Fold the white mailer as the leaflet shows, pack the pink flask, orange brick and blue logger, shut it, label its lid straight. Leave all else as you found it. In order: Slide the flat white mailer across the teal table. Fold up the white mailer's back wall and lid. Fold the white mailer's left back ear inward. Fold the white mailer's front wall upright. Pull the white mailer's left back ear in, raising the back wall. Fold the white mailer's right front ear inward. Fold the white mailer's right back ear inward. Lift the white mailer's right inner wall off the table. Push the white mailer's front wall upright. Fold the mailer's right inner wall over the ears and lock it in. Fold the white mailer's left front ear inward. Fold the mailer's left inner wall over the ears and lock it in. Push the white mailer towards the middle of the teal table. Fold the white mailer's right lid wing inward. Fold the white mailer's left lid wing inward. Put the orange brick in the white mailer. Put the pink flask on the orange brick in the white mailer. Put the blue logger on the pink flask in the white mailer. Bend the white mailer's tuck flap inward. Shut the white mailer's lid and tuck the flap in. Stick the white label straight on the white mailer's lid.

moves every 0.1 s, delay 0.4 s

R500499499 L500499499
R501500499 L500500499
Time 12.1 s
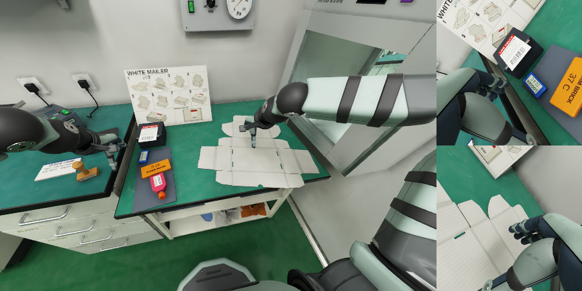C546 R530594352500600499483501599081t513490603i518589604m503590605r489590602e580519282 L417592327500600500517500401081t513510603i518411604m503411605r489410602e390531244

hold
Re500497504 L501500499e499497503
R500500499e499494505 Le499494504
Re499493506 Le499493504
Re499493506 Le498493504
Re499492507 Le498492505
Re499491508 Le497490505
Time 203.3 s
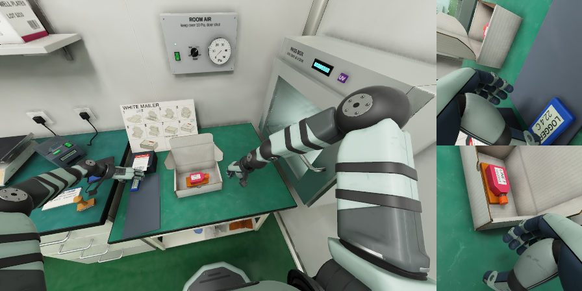C546 R520644336513598488428518567044t513511604i517568605m503568605r489569602e565534302 L394658344496596527402500483063t513498604i518423605m503423605r490423602e392571273

hold
hold
hold
L503499499
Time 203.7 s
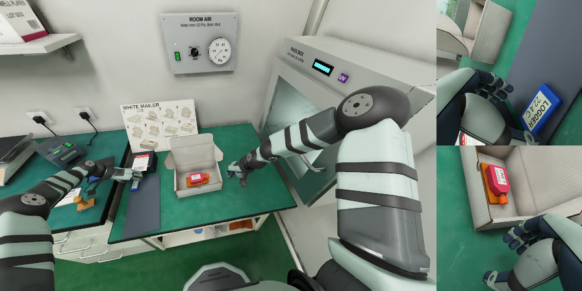C546 R520644336513598488428518567044t513511604i517568605m503568605r489569602e565534301 L391661345496596527401500485063t513498604i518423605m503423605r490423602e394580274

hold
hold
hold
L501501499t500496500i500504500m500503500r500504500
L501504499t500495500i500505500m500505500r500505500
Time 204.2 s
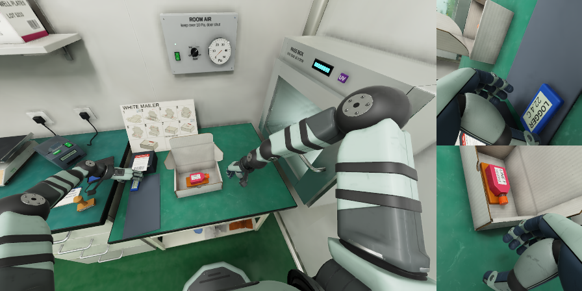C546 R520644336513598488428518567044t513511604i517568605m503568605r489569602e565534301 L391661345496596527401500484063t513498604i518423605m503423605r490423602e394579274

L501509499t500495500i500505500r500505500
L501513499t500495500i500505500m500505500r500505500
L501513500t500495500i500505500m500505500r500505500
L501511499i500505500m500505500r500505500
L501507499t499496500i500505500m500505500r500505500
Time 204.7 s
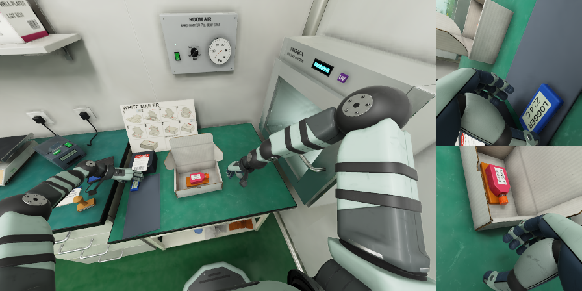C546 R520644336513598488428518567044t513511604i517568605m503568605r489569602e565534301 L391662345496596527401500484057t513496604i518426605m503425605r490425602e394581275

L501504499t499496500i500505500m500505500r500505500
Lt500496500i500505500m500505500r500505500
Lt500496500i500505500m500505500r500505500
Lt500496500i500505500m500505500r500505500
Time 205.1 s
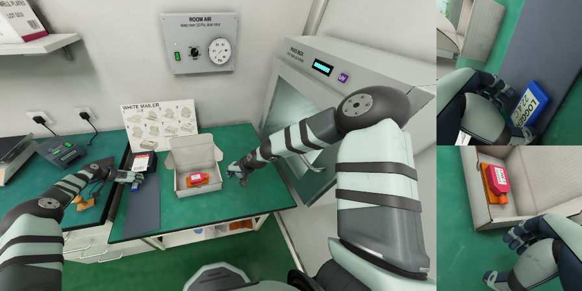C546 R520644336513598488428518567044t513511604i517568605m503568605r489569602e565534301 L391668345496596527401500484046t513490604i518432605m503431605r490431602e396587275

Lt500496500i500505500m500505500r500505500
Lt500499500i500501500m500501500r500505500
Lt501493499i500503499m500501499r500504500
Lt501486497i500506498m500503498
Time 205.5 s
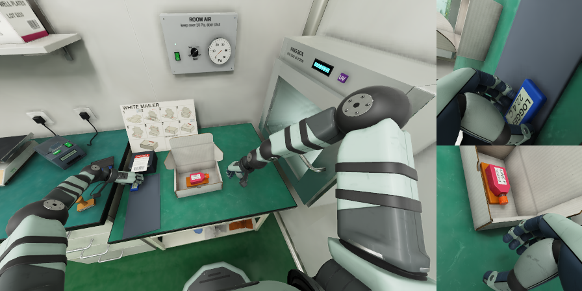C546 R520644336513598488428518567044t513511604i517568605m503568605r489569602e565534301 L391670345496596527401500484036t513486605i518438605m503437605r490437602e396589275

L501497498t501481496i499509498m500505498
L502495498t501483497i499510498
L502490496t501483497i499511498m500507499r500502500
L502484495
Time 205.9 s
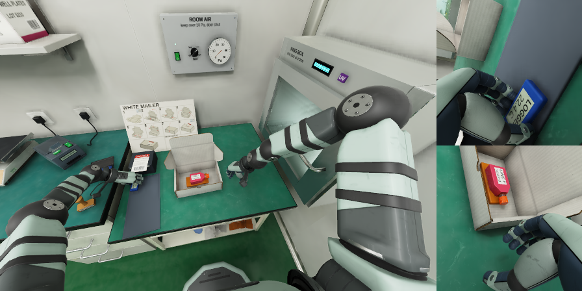C546 R520644336513598488428518567044t513511604i517568605m503568605r489569602e565534301 L391670345496596527401500484034t513486605i518439606m503439606r490443602e396589275

L502475493500501500500t501484496r500501500
L503471491
L503479492
L502492496
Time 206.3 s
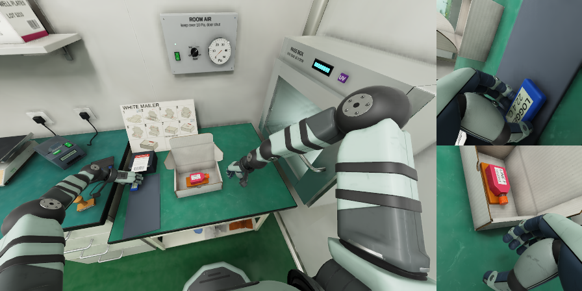C546 R520644336513598488428518567044t513511604i517568605m503568605r489569602e565534301 L391668345496596527401500484032t513483604i517439605m503439605r490445602e395587275

hold
hold
L503498498500497500500
L506497497500494500500
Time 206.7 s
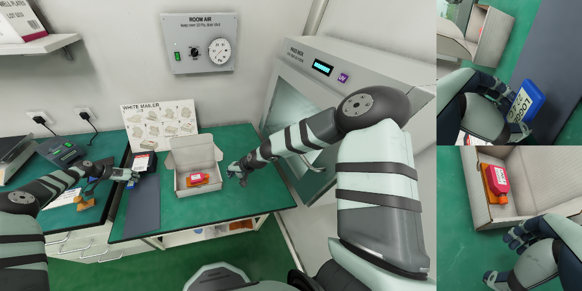C546 R520644336513598488428518567044t513511604i517568605m503568605r489569602e565534302 L392658343496596527401500485032t513484604i517440605m503439606r490446602e392574273

L510496495500489500500
L512495494500485500500
L514495493500483501500e495478491
L515495493500482501500e495480490
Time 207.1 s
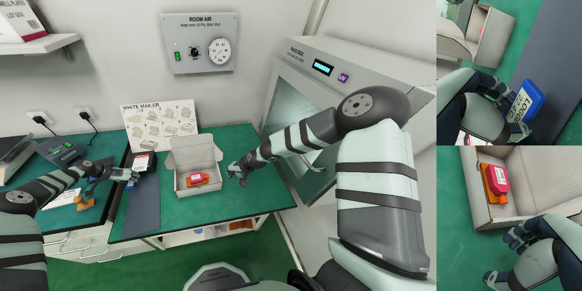C546 R520644336513598488428518567044t513511604i517568605m503568605r489569602e565534301 L392658342496596527401500484032t513484604i517440605m503439606r490446602e392573273

L515495494500481500500e498483493
L514495494500481500500e498487494
L514496494500481500500e499488494
L515495494500481500500t500483497m501506498
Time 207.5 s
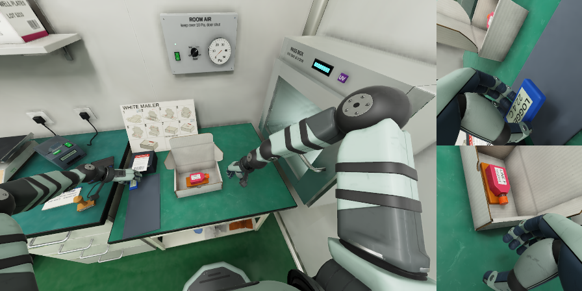C546 R520644336513598488428518567044t513511604i517568605m503568605r489569602e565534301 L396657340490596525407500464032t513484604i517440605m503439606r490446602e390564270

L515495494500481500500
L515495494500481500500
L514495494501482500500
L515495494500482500500
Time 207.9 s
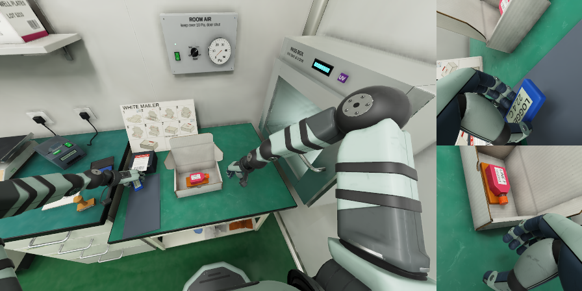C546 R520644336513598488428518567044t513511604i517568605m503568605r489569602e565534302 L402655338483596521421500439032t513484604i517440605m503439606r490446602e389557266

L515495494500481500500
L515495494500481500500
L514496494500481500500
L514495495500481500500
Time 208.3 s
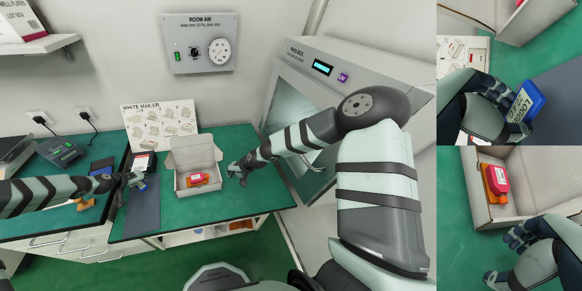C546 R520644336513598488428518567044t513511604i517568605m503568605r489569602e565534302 L408654336478596516441500420032t512484605i517440605m504439606r490446602e390552265

L514495495500481500500e516496515
L514495494500481501500e518498517
L514496494500481500500e523497520
L515496494500481500500e527497521
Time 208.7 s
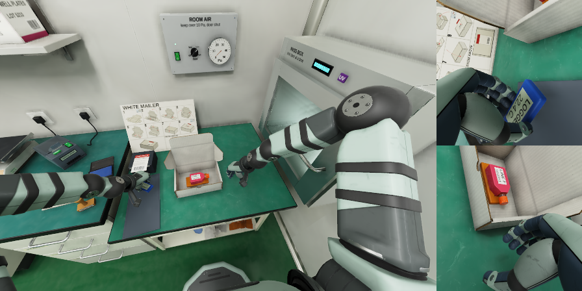C546 R520644336513598488428518567044t513511604i517568605m503568605r489569602e565534302 L414652333474596509466500406032t512484605i517440605m504439606r490446602e393549268

L516496495500482500500e531498522
L517496495500483500500e532500521
L524496498500486500500e535501521
L532497502500490500500e538503521
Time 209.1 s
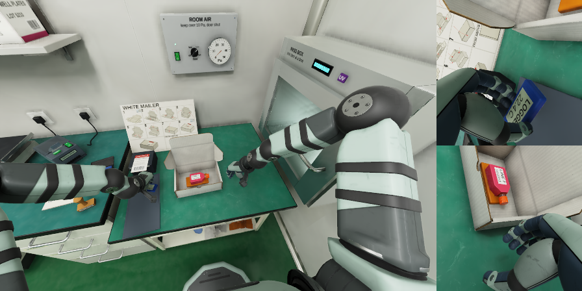C546 R520644336513598488428518567044t513511604i517568605m503568605r489569602e565534302 L419650331472596502493500400032t512484605i517440605m504439606r490446602e401547275

L542497507500494500500e541504520
L547497510
L548498513
L547499518
